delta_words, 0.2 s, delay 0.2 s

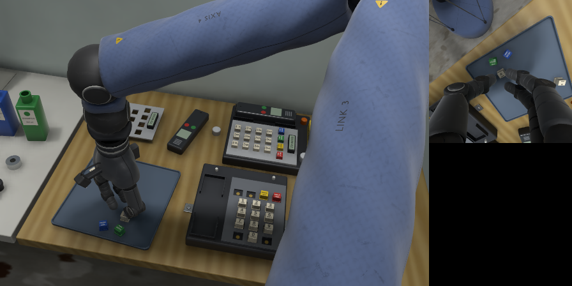R -151 745 539, 1 100 0, -66 1 75, 16, tips 0 -20 177, 15 19 178, -15 19 178. Base. Camera 806, 4 71 70, 100 -6 0

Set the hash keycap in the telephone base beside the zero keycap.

R left 1 down 2 near 1 tipaway 0t500500500i500499500m500500500 B500500500
